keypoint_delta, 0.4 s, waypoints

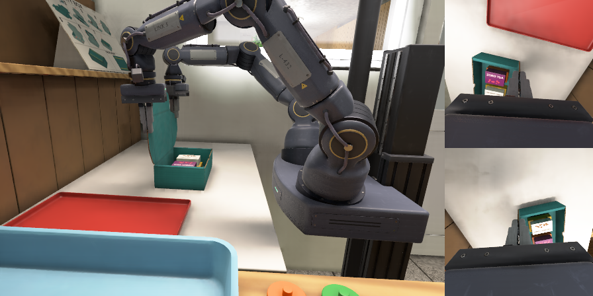R -184 127 1007, 4 100 -4, 98 -5 -18, 2. L -203 128 696, 5 100 4, -100 5 -7, 2. Base. Camera 323, 1 25 97, 100 -3 0

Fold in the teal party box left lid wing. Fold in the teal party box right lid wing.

R526499489501500509485501495 L527499508501499492487500507 B500500500
